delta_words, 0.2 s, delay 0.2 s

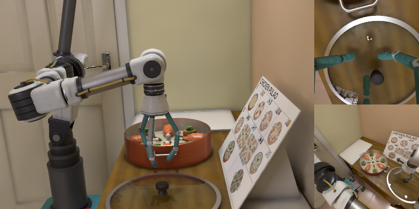R -26 450 1068, -1 100 0, 68 1 -73, 52, tips 0 -33 199, 28 16 200, -28 16 200. Base. Camera 549, -2 25 97, 100 7 0

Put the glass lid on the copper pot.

R right 13 down 15 near 56 cw 5 open 1t500501500i500500500m501500500 B500500500
